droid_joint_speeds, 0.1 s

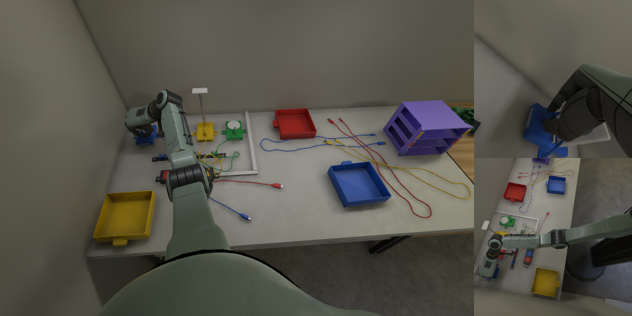R joints -1 51 47 44 -70 -78, 850 166 52, 29 13 -95, 31 92 23, 2, tips 18 40 148, 22 68 150, 9 54 76, -13 51 69. Torso joints 547. Base. Head -17 51. Camera 102 -22 720, 60 -18 -78, -29 -96 0

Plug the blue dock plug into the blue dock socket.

[0.00, 0.00, 0.00, 0.00, 0.00, 0.00, 1.00, 0.000, 0.000, 0.000, 0.000, 0.000, 0.000, 0.000, 0.000, 0.000, 0.000, 0.000, 0.000, 0.000, 0.000, 0.000, 0.00, 0.00, 0.00]
